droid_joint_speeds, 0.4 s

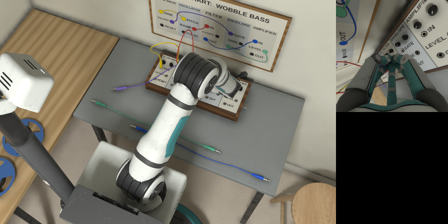R joints 14 41 111 -87 -29 -89, 668 -28 943, 54 37 -76, -84 29 -46, 4, tips 0 -13 147, 9 -5 146, 6 6 145, -5 7 145, -17 3 148. Torso joints 767. Base. Camera -238 -257 2347, 43 22 -88, 41 -91 -3

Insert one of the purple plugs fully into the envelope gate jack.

[0.06, 0.17, -0.14, -0.01, -0.24, 0.15, 1.00, 0.000, 0.000, 0.000, 0.003, -0.002, 0.001, 0.000, 0.002, 0.002, 0.000, 0.000, 0.000, -0.002, -0.002, 0.003, 0.000, 0.000, 0.000, 0.000]
